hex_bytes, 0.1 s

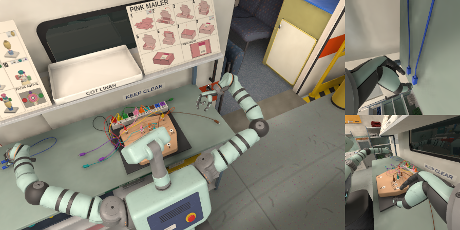R 142 897 802, -28 64 -71, -93 0 36, 16, tips 13 19 104, 13 59 105, 5 37 62. L -895 1059 581, -61 69 -39, 53 0 -85, 16, tips 13 -19 104, 13 -59 105, 6 -37 62. Base. Camera 1096, -1 76 65, 100 2 0

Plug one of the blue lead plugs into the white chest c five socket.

803809802800800800CC38008008008008008008008008008227FC858800800800CBA800800800800800800800800800800800800
